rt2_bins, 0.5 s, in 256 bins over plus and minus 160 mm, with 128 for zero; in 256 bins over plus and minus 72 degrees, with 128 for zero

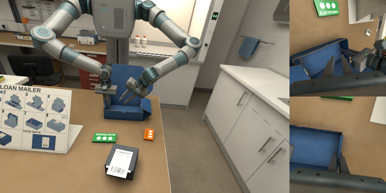R 467 14 811, 0 0 -100, 0 -100 0, 8. L 506 126 906, -25 -55 -80, -3 -82 57, 26. Base. Camera 1227 206 1388, -85 6 -52, 1 100 9

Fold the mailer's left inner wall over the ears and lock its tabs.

0 128 128 128 128 128 128 242 134 66 109 116 131 126 223 128 128 128
